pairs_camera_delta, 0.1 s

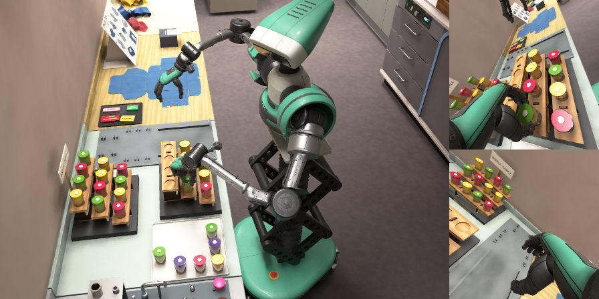R -230 -223 1935, 3 78 63, -98 15 -15, 69, tips 15 4 124, 21 89 126, 4 89 125, -13 89 122, -28 89 109. L -138 110 1689, 3 77 64, 61 49 -62, 38, tips 15 -19 124, 24 -72 125, 7 -73 125, -10 -42 56, -22 -42 51. Base. Camera 1297, -2 -77 -63

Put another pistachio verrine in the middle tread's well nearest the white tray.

R: position x=+0 y=+0 z=+0 grip=+1 thumb thumb_x=+0 thumb_y=+0 thumb_z=+0 middle middle_x=+0 middle_y=+0 middle_z=+0 little little_x=+0 little_y=+2 little_z=+0 | L: position x=+0 y=-1 z=-1 grip=+2 thumb thumb_x=+0 thumb_y=+1 thumb_z=+0 index index_x=+0 index_y=-1 index_z=+0 middle middle_x=+0 middle_y=-1 middle_z=+0 ring ring_x=+0 ring_y=+0 ring_z=+0 little little_x=+0 little_y=+0 little_z=+0
